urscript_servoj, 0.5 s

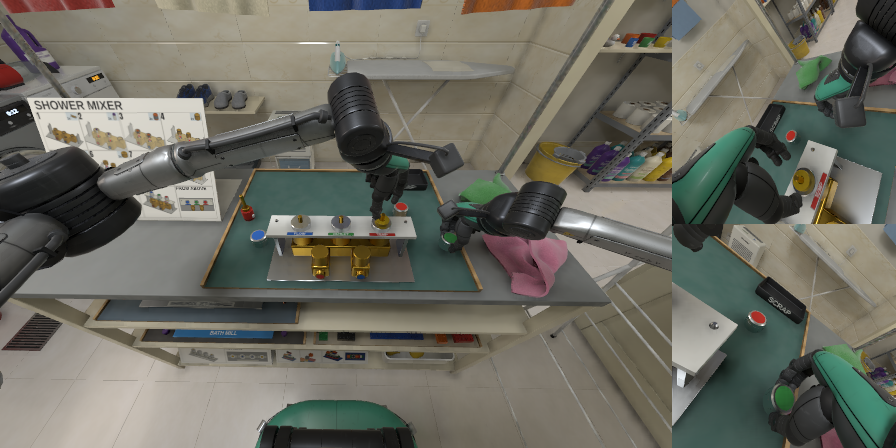R joints 70 76 -75 126 -135 65 -116, 480 -262 41, -1 0 -100, 100 -9 -1, 28, tips 15 24 124, 24 68 125, 5 67 125, -10 43 56, -22 42 51. L joints 91 21 -76 107 58 -77 48, 472 -89 158, 0 1 -100, -81 59 0, 44, tips 15 -18 125, 23 -76 126, 6 -77 125, -10 -40 66, -21 -39 59. Torso joints 222. Base. Head 1 39. Camera 150 0 451, 68 1 -73, 1 -100 0
servoj([1.2216, 1.3260, -1.3027, 2.1987, -2.3639, 1.1285, -2.0248]) # right
rq_move(180) # right
set_thumb([0.015, 0.024, 0.124]) # right
set_index([0.024, 0.068, 0.125]) # right
set_middle([0.005, 0.067, 0.125]) # right
set_ring([-0.010, 0.043, 0.056]) # right
set_little([-0.022, 0.042, 0.051]) # right
servoj([1.5807, 0.3687, -1.3323, 1.8593, 1.0194, -1.3514, 0.8368]) # left
rq_move(138) # left
set_thumb([0.015, -0.018, 0.125]) # left
set_index([0.023, -0.076, 0.126]) # left
set_middle([0.006, -0.077, 0.125]) # left
set_ring([-0.010, -0.040, 0.066]) # left
set_little([-0.021, -0.039, 0.059]) # left
set_torso([0.222])
set_base([0.000, 0.000, 0.0000])
set_head([0.0103, 0.6744])

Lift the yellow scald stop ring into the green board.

servoj([1.2229, 1.3263, -1.3017, 2.1984, -2.3621, 1.1286, -2.0267]) # right
rq_move(220) # right
set_thumb([0.018, 0.057, 0.112]) # right
set_index([0.022, 0.050, 0.119]) # right
set_middle([0.006, 0.051, 0.118]) # right
set_ring([-0.011, 0.043, 0.056]) # right
servoj([1.5724, 0.3605, -1.3359, 1.8525, 1.0128, -1.3377, 0.8311]) # left
set_thumb([0.015, -0.017, 0.125]) # left
set_index([0.023, -0.077, 0.126]) # left
set_middle([0.007, -0.077, 0.125]) # left
set_ring([-0.010, -0.041, 0.066]) # left
set_base([0.000, 0.000, 0.0005])
